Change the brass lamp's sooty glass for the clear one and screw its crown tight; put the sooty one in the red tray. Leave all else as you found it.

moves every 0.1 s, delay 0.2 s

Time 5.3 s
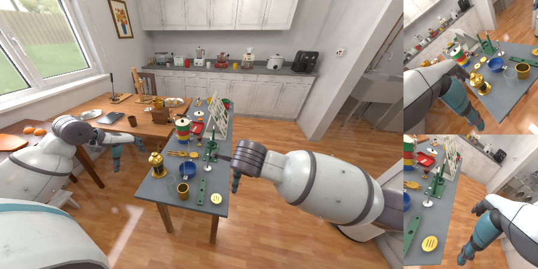C536 R542621348499600500550500586119t521486652i530630654m506630655e630574267 L418614367500600501450500413119t521513652i530370654m506370654e355613259

hold
R500496500
R500489500
R500477500
R500465500e501482506
R500464500e501479506
R500472500
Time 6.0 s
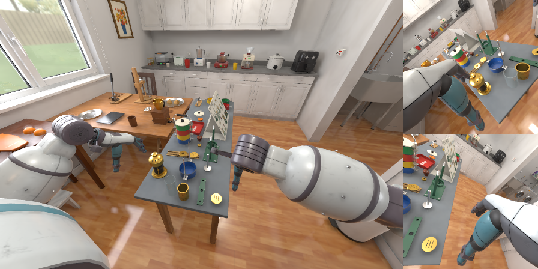C536 R542615348499600501550500586119t521486652i530630654m506630655e630572267 L418614367500600501450500413119t521513652i530370654m506370654e355613259

R500485500
hold
R500499500
hold
hold
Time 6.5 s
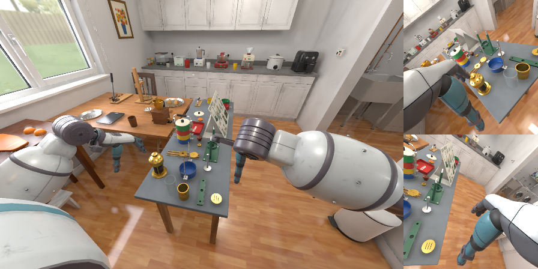C536 R542605348499600500550500586119t521486652i530630654m506630655e630566269 L419614368500600501450500413119t521513652i530370654m506370654e355613259

B500501500
B500504501
B501508501
B502513502
B502517503
B503521504
B503525504
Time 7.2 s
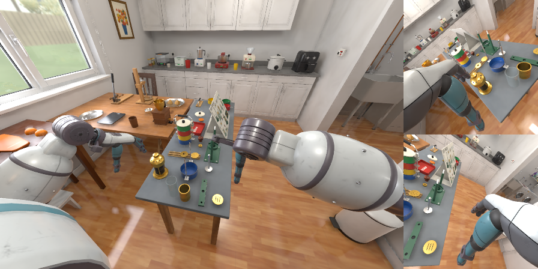C536 R542605348499600501550500586119t521486652i530630654m506630655e630566270 L418614368499600501450500413119t521513652i530370654m506370654e354614259

B503528505
B504531505
B504534506
B504536506
B504538506
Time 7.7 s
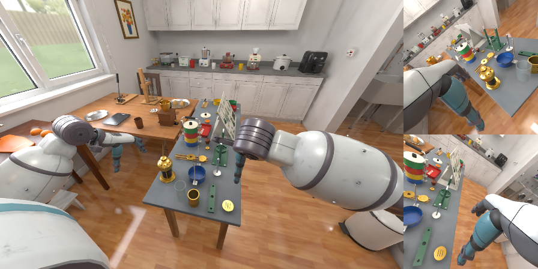C536 R542605348499600500550500586119t521486652i530630654m506630655e630566270 L418614368500600501450500413119t521513652i530370654m506370654e355614259

B505539506
B505541507
B505541507
B505541507
B505540507
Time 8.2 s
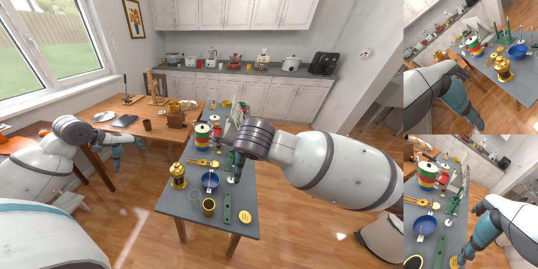C536 R542605348499600500550500586119t521486652i530630654m506630655e630566270 L418614368500600501450500413119t521513652i530370654m506370654e355614259

B505540507
B505538507
B504536506
B504534506
B504532505
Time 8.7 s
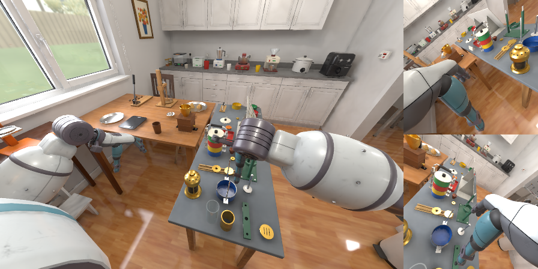C536 R542605348499600500550500586119t521486652i530630654m506630655e630566269 L419614368500600501450500413119t521513652i530370654m506370654e355614259

B503529505
B503525504
B503521504
B502517503
B501513502
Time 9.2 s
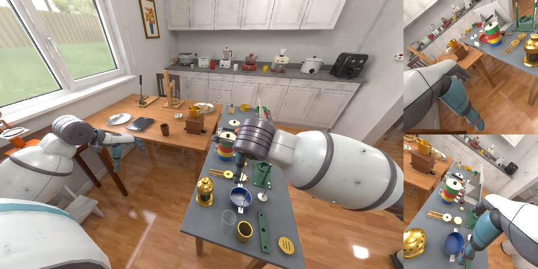C536 R542605348499600500550500586119t521486652i530630654m506630655e631566269 L419614367500600501450500413119t521513652i530370654m506370654e355613259

B501509501
B501505501
hold
hold
hold
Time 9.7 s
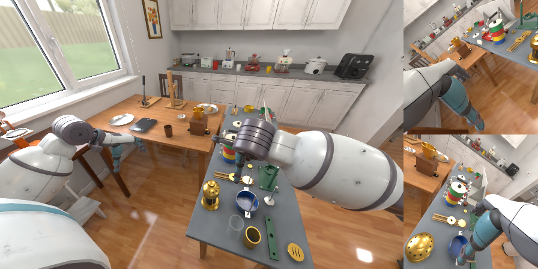C536 R542605348499600500550500586119t521486652i530630654m506630655e631566269 L419614368500600501450500413119t521513652i530370654m506370654e355614259

hold
hold
R499500500 L500501500
R496498499500502500500t500503501i500497501m500496500 L506502501499501498500t500497501i500503501m500504500
R491497498500505500500t500507501i500493501m500493500 L513505501497503495500t500493501i500507501m500507500
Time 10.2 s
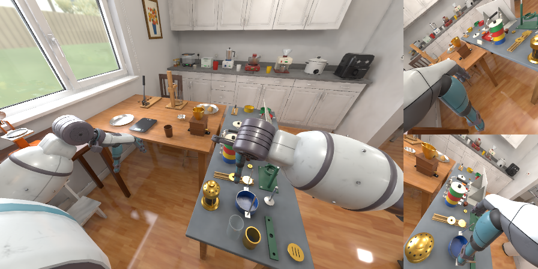C536 R542605348499600500550500586119t521486652i530630654m506630655e630566269 L419614368500600501450500413119t521513652i530370654m506370654e355614259

R481497497500510500500t500510501i500490501m500490500e483486523 L524509502495506492500t500490501i500510501m500510500
R473499497500514499500t500502501i500496501m500499500e477472532 L532514503492509489500t500489500i500510500m500511500
R467503498500516499500t500509501i500496501m500497500e469466538 L538515504491510487500t500490500i500509500m500511500
R465510499499517499500t500501500i500500499e464470538 L540516504490510486500t500496500i500501500m500501500
R465516499499517500500t500503500i500499499m500495500e460475536 L542517503489511486500t500485501i500509501m500505500
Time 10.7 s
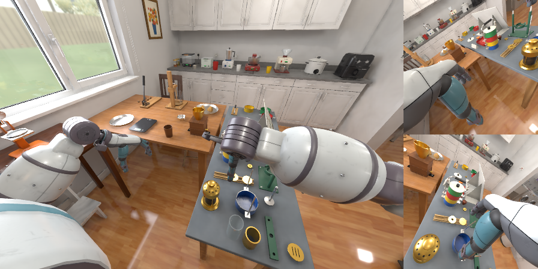C536 R535604347499600501561500579106t521495653i530621655m506622654e624561278 L428617368509599494443500418101t522503653i530382655m506381654e356615263

R466519500500517500500t500500499i500499499m500496500e458478534 L543517503489511486500t500498500i500502500m500503500
R468525500500517500500t500507501i500496501e457482531 L543517504489510487500i500502499
R470528501500515499500t500520501i500488501m500493500e458484528 L542517504488510488500t500497500i500500499m500502500
R477522502500511499500t500501500i500499500m500499500e467483520 L542516504488510488500t500502500i500500499m500501500
R486516502499509500500t500493499i500503499m500501500e475482514 L543518503487510488500m500499500
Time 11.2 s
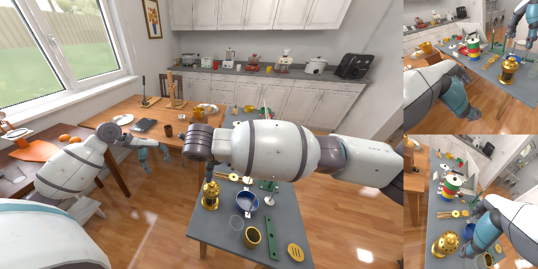C536 R518612346500600500582500557098t522500654i530618655m506618654e604549295 L450626369528592472429500430085t522494654i530389655m506388654e362617276

R495507501500518501500e479487511 L545518503487511489500i500499500m500499500
R499503500500528501500e481503509 L545518503486511490500
R500500500500528500500 L545517504486510490500
R500499501500522500500e487507505 L544518504486510491500
R499500500500512500500 L544519503486510492500
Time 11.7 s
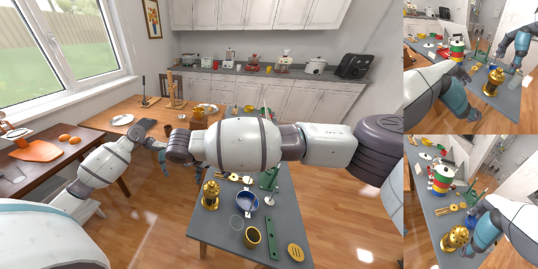C536 R511620346500600500595500530097t521499654i530617655m506617654e590543303 L472633369535576446416499445087t521495654i530388654m506388654e375623292

L544517502486510492500
L544517502486510493500
L542517502486509494500
L532513502489507496500
L521509501493505498500
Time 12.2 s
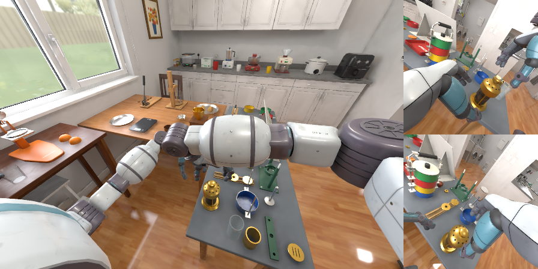C536 R511620347500600501600500510098t521499654i530617655m506617654e587545304 L494642370533554422408500462087t521495654i530388654m506388654e398631306

L509503500
hold
hold
L500500500
hold
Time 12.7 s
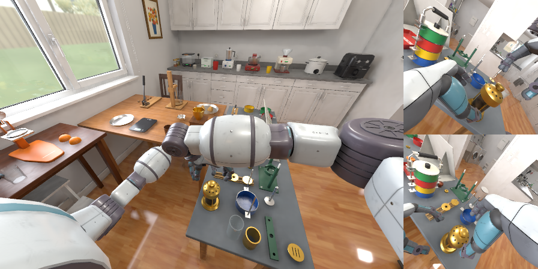C536 R511620347500600500600500510098t521499654i530617655m506617654e587545304 L503645370528543414405500469087t521495654i530388654m506388654e410633312

hold
R501501500
L500501500
hold
hold
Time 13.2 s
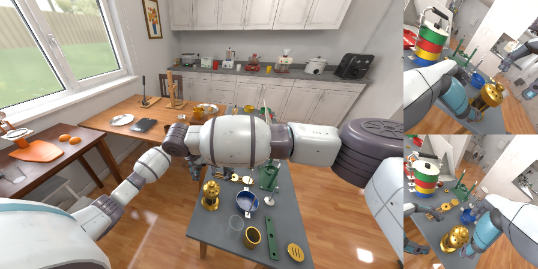C536 R511620347500600500600500510098t521499654i530617655m506617654e587545304 L504645370528543414405500469087t521495654i530388654m506388654e410633312

hold
R499506502 L502504496
R498515503 L505509490
R498527502e496524500 L508516482
R499536501e497533498 L509519476
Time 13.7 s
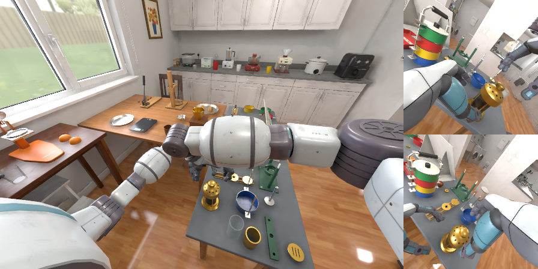C536 R511621347500600500600500510098t521499654i530617655m506617654e587546304 L504647369528543414405500469087t521495654i530388654m506388654e410634311

R500540500e498540496 L510519471
R500536500500500500500i500498500m500498500e497535496 L510517470
R499527500t500504500i500495500m500495500e498527496 L509515471
R499518500t500507500i500492500m500491500e499518497 L508512475i500503500m500502500
Rt500510500i500490500m500490500e500509498 L506508481t500496500i500506500m500505500
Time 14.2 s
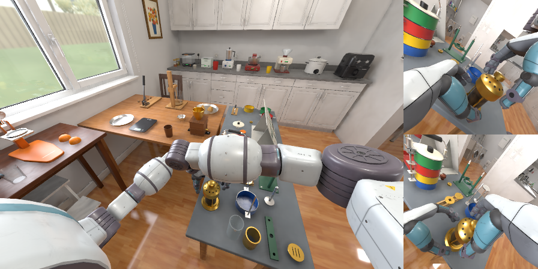C536 R511639347500600499600500510096t521499654i530616655m506616654e586561303 L509656356528543414405500469087t521495654i530388654m506388654e408639302

R500503500t500510500i500489500m500489500 L504505487t500493500i500509500m500508500
R500500500t500505500i500499500m500499500 L502502493t500490500i500510500m500510500
Rt500503500i500497500m500500499 Lt500490500i500511500m500511500
Rt500514500i500490500m500497499 Lt500490500i500511500m500511500
Rt501526498i499481499m500491499 Lt500491500i500511500m500511500
